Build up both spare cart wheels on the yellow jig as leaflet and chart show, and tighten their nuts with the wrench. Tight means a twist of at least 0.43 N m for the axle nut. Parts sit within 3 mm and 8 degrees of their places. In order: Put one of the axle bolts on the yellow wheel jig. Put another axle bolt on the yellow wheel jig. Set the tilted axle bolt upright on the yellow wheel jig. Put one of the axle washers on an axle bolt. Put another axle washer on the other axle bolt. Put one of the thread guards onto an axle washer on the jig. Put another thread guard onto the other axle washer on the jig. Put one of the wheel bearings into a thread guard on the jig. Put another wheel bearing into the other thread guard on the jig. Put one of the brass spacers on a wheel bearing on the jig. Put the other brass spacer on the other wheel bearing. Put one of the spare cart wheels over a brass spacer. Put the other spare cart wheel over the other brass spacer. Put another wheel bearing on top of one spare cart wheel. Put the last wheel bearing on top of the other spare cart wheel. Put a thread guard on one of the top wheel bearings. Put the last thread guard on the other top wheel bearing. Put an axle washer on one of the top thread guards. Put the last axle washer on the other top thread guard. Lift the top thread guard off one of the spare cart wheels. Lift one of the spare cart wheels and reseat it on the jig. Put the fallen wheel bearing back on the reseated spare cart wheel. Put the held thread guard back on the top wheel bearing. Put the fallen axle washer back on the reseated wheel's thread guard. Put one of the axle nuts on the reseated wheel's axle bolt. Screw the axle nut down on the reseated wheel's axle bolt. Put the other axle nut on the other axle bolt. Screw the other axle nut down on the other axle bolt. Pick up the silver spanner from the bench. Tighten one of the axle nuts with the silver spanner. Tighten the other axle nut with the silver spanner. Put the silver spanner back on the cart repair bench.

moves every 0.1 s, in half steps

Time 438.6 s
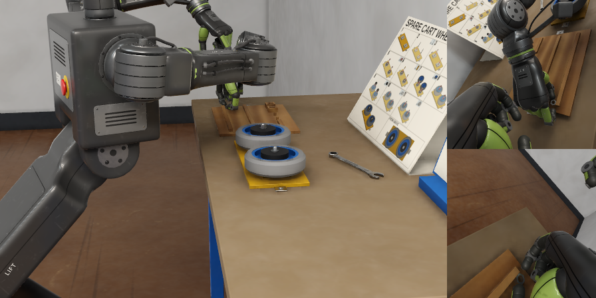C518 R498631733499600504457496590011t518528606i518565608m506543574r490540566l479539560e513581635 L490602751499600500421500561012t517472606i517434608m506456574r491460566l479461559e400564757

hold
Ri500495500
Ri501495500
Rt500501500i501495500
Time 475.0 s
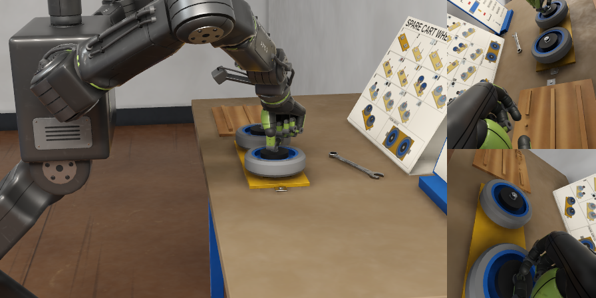C518 R522618600501600501541499591002t517534606i518558608m507545563r490542556l478541551e487533517 L512601707499600499443500582012t517472606i517434608m506456574r491460566l479461559e428564740

R498498496500542500500e472414577
R495500496499534502500e487462538
R497500498502530501500
R498500496500530500500
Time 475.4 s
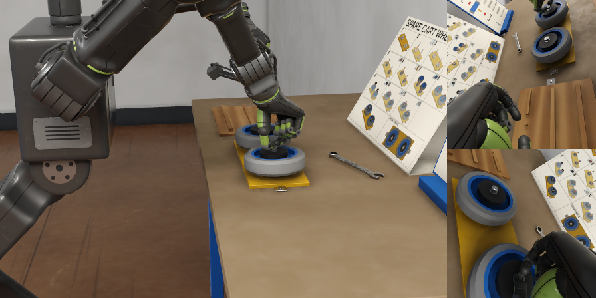C518 R522618600500600501564499577002t517534606i518558608m507545562r490542556l478542551e483523526 L512601707499600499443500582012t517472606i517434608m506456574r491460566l479461559e428564740

R500500497500532500500e516532475
R498500499500532500500e520538477
R498500499500532500500
R498500499500548500500
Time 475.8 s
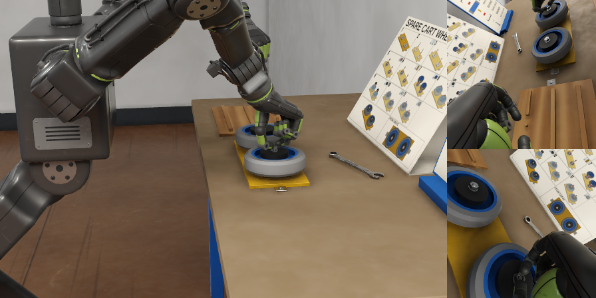C518 R522618600500600501580499560002t517534606i518558608m507545562r490542556l478542551e486528522 L512601707499600500443500582012t517472606i517434608m506456574r491460566l479461559e428564740

R497500498500576500500
R497500498500598500500e533512560
R497500498500606500500
R497500498500610500500
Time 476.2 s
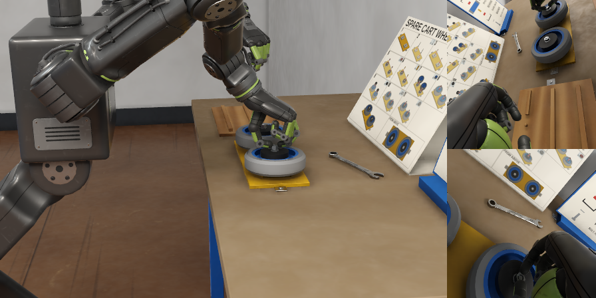C518 R522618600500600501600500499002t517534606i518558608m507545562r490542556l478542551e492530534 L512601707499600499443500582012t517472606i517434608m506456574r491460566l479461559e428564740

R496500499499612502500e534524588
R494500498499612502500e541550569
R494500498499610502500
R494502498500610503500
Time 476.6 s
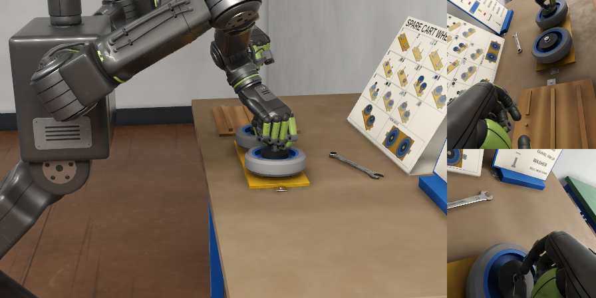C518 R521618600501600501567500425002t517534606i518558608m507545562r490542556l478542551e499537550 L512601707500600499443500582012t517472606i517434608m506456574r491460566l479461559e428564740

R493502500500610503500e509520562
R494500501500600503500
R494500501500578503500e502510537
R496502499499552504500e493494532
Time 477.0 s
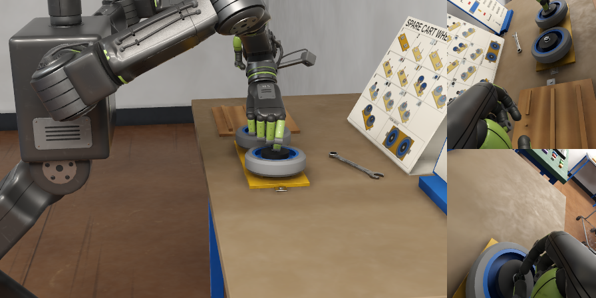C518 R521618600501600501501501400002t517534606i518558608m507545562r490542556l478542551e500540560 L512601707499600499443500582012t517472606i517434608m506456574r491460566l479461559e428564740

R497500498500524503500
hold
R498500499
hold
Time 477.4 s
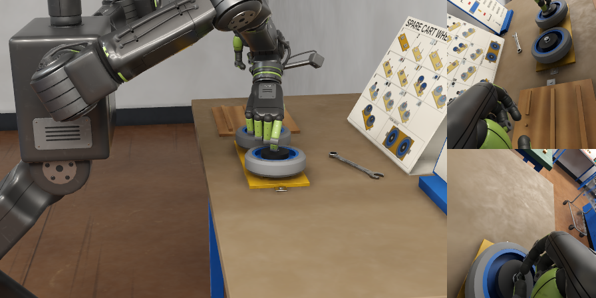C518 R521618600501600501490501400002t517534606i518558608m507545562r490542556l478542551e499539562 L512601707499600499443500582012t517472606i517434608m506456574r491460566l479461559e428564740

hold
R496500499500494500500t501503499i501495497
R497500498500486500500t500501500i500499500
R498500499500468503500t500499500i500501500
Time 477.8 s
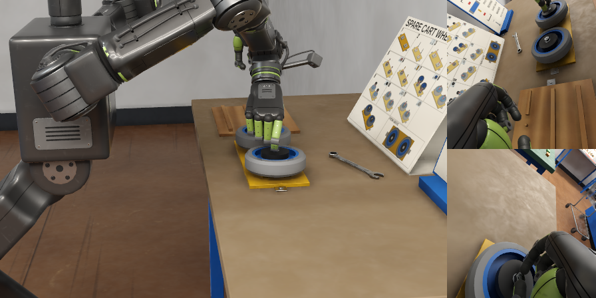C518 R521618600501600501495501400003t518534606i518558608m507545562r490542556l478542551e499538562 L512601707499600499443500582012t517472606i517434608m506456574r491460566l479461559e428564740

R498500499500448503500t500496501i500504500
R498498496500424500500e490476480
R498498496500404500500t500498500e495482456
R498496496500394500500m500499503r500499502l500499501e505502431
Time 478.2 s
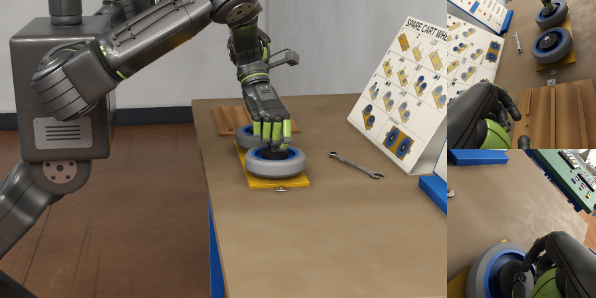C518 R521618600500600500548500412008t517531607i518562608m507545562r490542556l478542551e498535556 L512601707499600499443500582012t517472606i517434608m506456574r491460566l479461559e428564740

R500498497501392498500i499501500m500499506r501497503l500499504e507520410
R502498497501392498500r500499506l500499503
R501498498501392498500m500500506r500499504l501499505
R501496498501392498500m500500505r500500503l501499504e478508400
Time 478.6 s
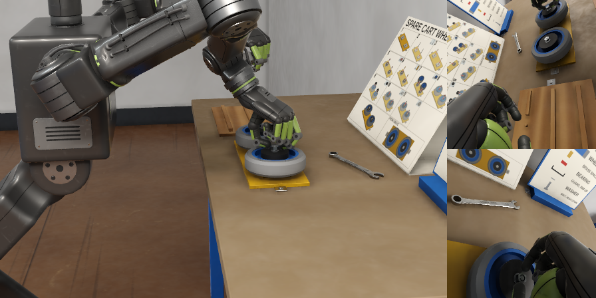C518 R521619599500600501597500476008t517531606i518563608m507544569r490540561l478540555e497538535 L512601707499600499443500582012t517472606i517434608m506456574r491460566l479461559e428564740

R501496498500394500500m500499505r500500502l501499504
R501496498500398500500m500500502r500500502l500500502
R501500498501404498500m500500502r500500502l500500502e471518426
R501500498501416498500r500500502l500500501
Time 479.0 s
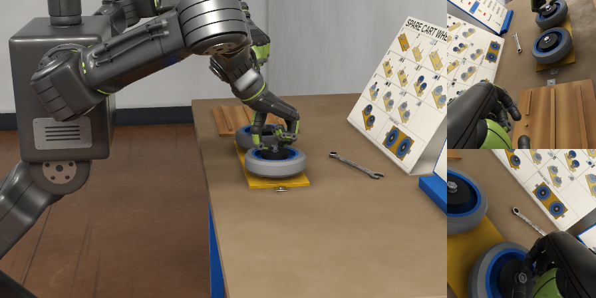C518 R521618600500600500586500551008t517531606i518563608m507544573r490540564l478539559e491542516 L512601707499600499443500582012t517472606i517434608m506456574r491460566l479461559e428564740

R503498500500432500500r500500502
R503498500500440500500
R501496498501442498500
R501498498501442498500e505546476
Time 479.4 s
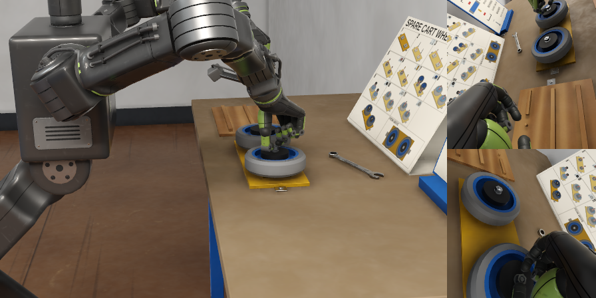C518 R522618600501600500552500585008t517531606i518563608m507544574r490540566l479539560e489543511 L512601707499600499443500582012t517472606i517434608m506456574r491460566l479461559e428564740

R501498498500442500500e515578476
R500500497500440500500e518586483
R498498499500434500500e521588496
R497498500500418500500e531600518
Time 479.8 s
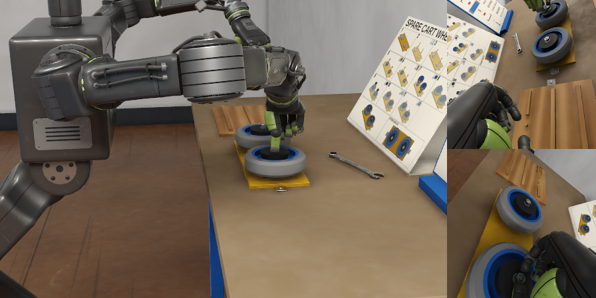C518 R522618600500600500509500600008t517531606i518563608m507544574r490540566l479539560e493561508 L512601707499600499443500582012t517472606i517434608m506456574r491460566l479461559e428564740

R496500499500406500500
R497500500501398498500
R497498500501392498500
R496498499500390500500
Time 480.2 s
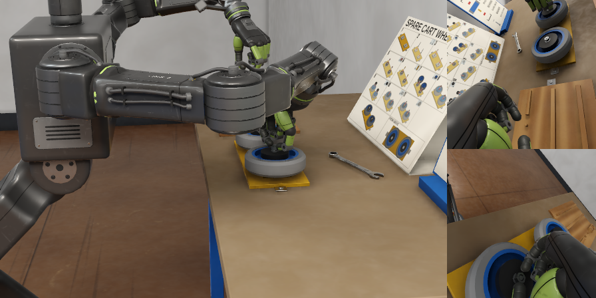C518 R522618601500600501438499579008t517531606i518563608m507544574r490540566l479539560e501573520 L512601707499600499443500582012t517472606i517434608m506456574r491460566l479461559e427564740

R494498498498388499500e535492599 Le500502500
R496500499500390497500
R497498498500390497500e519478592
R495498496498390499500e511452588
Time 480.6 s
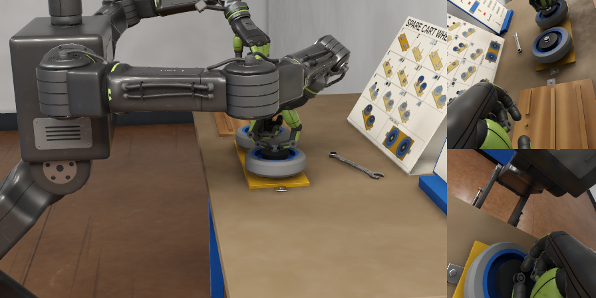C518 R521618601500600502400500507008t517531606i518563608m507544574r490540566l479539560e507571540 L512601707499600499443500582012t517472606i517434608m506456574r491460566l479461559e427564740

R498496496497396498500e502440577
R498498496498416496500e499454557
R498500496498442499500
R498498496500470500500
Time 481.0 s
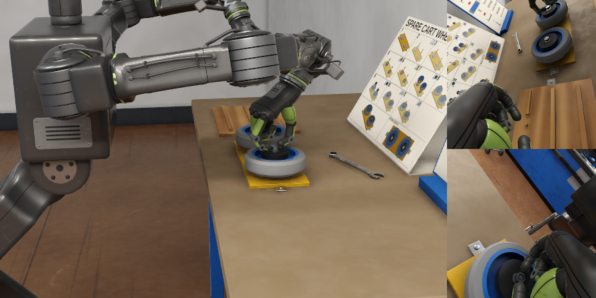C518 R521618601500600501415501447008t517531606i518563608m507544574r490540566l479539560e507562552 L512601707500600499443500582012t517472606i517434608m506456574r491460566l479461559e427564740

hold
R500498497
hold
Rt500505500i501495500
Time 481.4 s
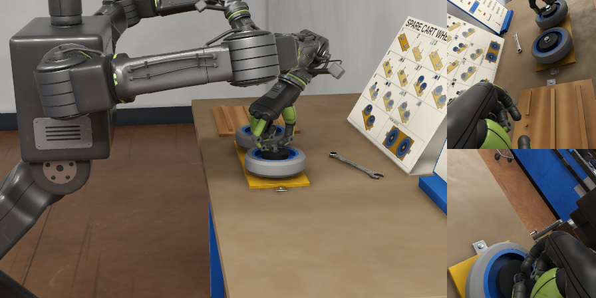C518 R521618600500600501418501443008t517531606i518563608m507544574r490540566l479539560e507562552 L512601707499600499443500582012t517472606i517434608m506456574r491460566l479461559e428564740

hold
Ri501495500
R498498499500506500500t500497500
R498498499500516500500t500499499i500498499e498496496
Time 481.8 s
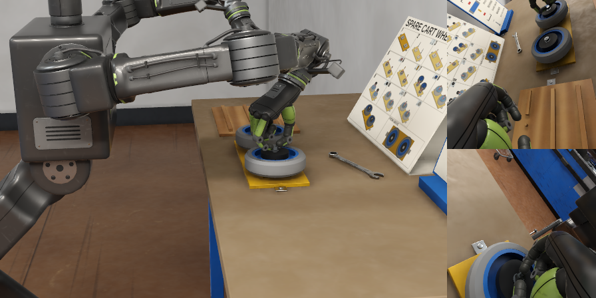C518 R521618601500600501417501445003t517534607i519559608m507544574r490540566l479539560e507562552 L512601707499600499443500582012t517472606i517434608m506456574r491460566l479461559e428564740

R498500499500532500500t500503498i500496498m500500497r500500498l500500498
R498498499500552500500t501505498i501495497r500500497l501500497
R500500497501580498500m500500497r500500497e500504457
R501500498501600498500t501506498i501493497m500500497r500500497l501501497
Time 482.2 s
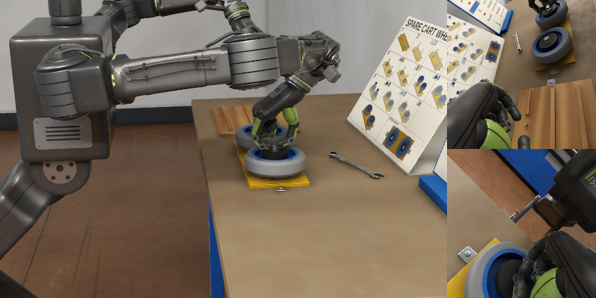C518 R521618601501600501402501482002t518534605i519558608m507544571r490540563l479539557e507563546 L512601707499600499443500582012t517472606i517434608m506456574r491460566l479461559e428564740

R502498497500608500500m500500497r500500497e489502422
R501500496502608501500m500500497r500500497l500500498e482494414
R500500497503608500500m500500497r500500497l500500498
R500500497501610498500e465488406
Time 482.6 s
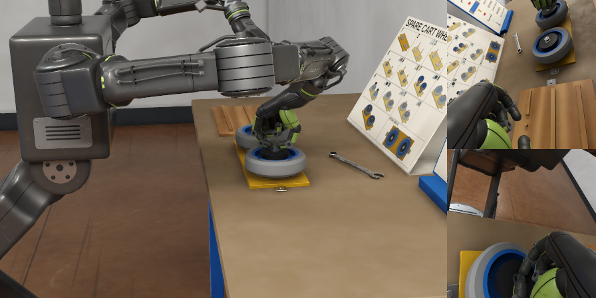C518 R522618601501600501419500559002t518534606i518558608m507544567r490540560l479540554e503562528 L512601707499600499443500582012t517472606i517434608m506456574r491460566l479461559e428564740

R501500496500610500500m500500497r500501497l500501498e458474413
R501500496502606501500
R500500497503598500500m500500497l500501498e458454446
R498500496501590498500
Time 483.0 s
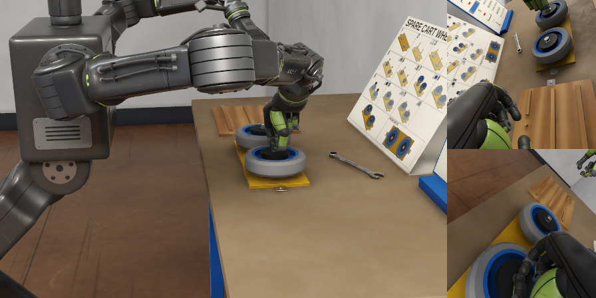C518 R522618601500600500486500599002t518534606i518558608m507544564r490541557l478541552e494554512 L512601707499600499443500582012t517472606i517434608m506456574r491460566l479461559e427564740

R498498496501576498500t500505498m500501498r499501499l500501499e468424493
R497500498503556500500
R497500500502544501500e480428530
R496500499500542500500r500502499
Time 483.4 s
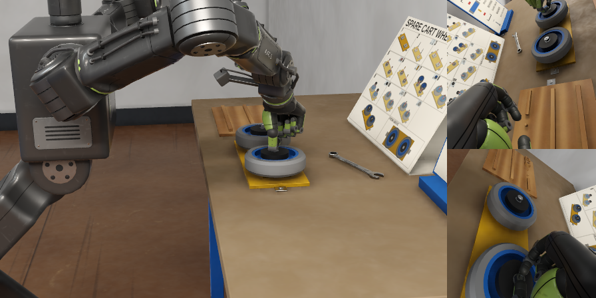C518 R522618600501600501532499595002t517534606i518558608m507545562r490541556l478542551e488539514 L512601707499600499443500582012t517472606i517434608m506456574r491460566l479461559e428564740

R497500498498542499500
R497500498499540502500e476418575
R497500498499534502500e487458543
R497500498500530500500
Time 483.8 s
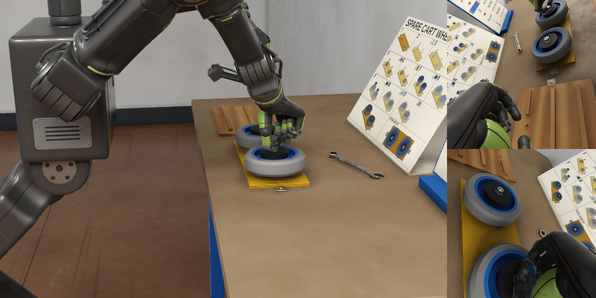C518 R522618600500600500558499582002t517534606i518558608m507545562r490543556l478542551e484523527 L512601707499600499443500582012t517472606i517434608m506456574r491460566l479461559e428564740

R498500496500532500500
R500500497500532500500e516534472
R498500499500530500500e519540472
R498500499500530500500
